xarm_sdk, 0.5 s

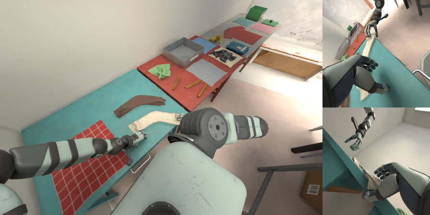R 182 -389 804, 71 40 -57, 49 30 82, 58, tips 13 4 104, 18 74 105, 3 75 105, -10 75 102. L 288 -108 852, 1 1 -100, 10 99 1, 59, tips 13 -4 104, 17 -75 105, 3 -75 105, -10 -75 102. Base. Head -52 58. Camera 94 -57 1491, 33 -42 -85, -79 -62 0
right.set_servo_cartesian([181.8, -389.0, 803.6, 124.9, 1.0, 120.2])
right.set_gripper_position(610)
right.move_thumb(12.5, 3.9, 104.4)
right.move_index(17.6, 74.0, 105.5)
right.move_middle(3.2, 74.6, 105.0)
right.move_ring(-10.3, 74.5, 102.5)
left.set_servo_cartesian([287.8, -108.4, 851.8, 179.3, 0.5, 174.2])
left.set_gripper_position(618)
left.move_thumb(12.7, -3.7, 104.3)
left.move_index(17.4, -75.0, 105.3)
left.move_middle(3.3, -75.0, 105.0)
left.move_ring(-10.4, -74.8, 102.5)
base.move(0.0, 0.0, 0.0)
head.move(-51.9, 58.0)

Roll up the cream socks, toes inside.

right.set_servo_cartesian([183.2, -388.7, 820.6, 124.9, 1.0, 120.2])
right.set_gripper_position(612)
right.move_thumb(12.6, 4.4, 104.4)
right.move_index(17.5, 74.2, 105.5)
right.move_middle(3.3, 74.2, 105.1)
right.move_ring(-10.3, 74.7, 102.5)
left.set_servo_cartesian([287.5, -108.5, 851.9, 179.2, 0.6, 174.1])
left.set_gripper_position(619)
left.move_thumb(12.7, -3.6, 104.3)
left.move_middle(3.2, -75.0, 105.0)
left.move_ring(-10.4, -75.0, 102.5)
base.move(0.2, -0.2, 0.0)
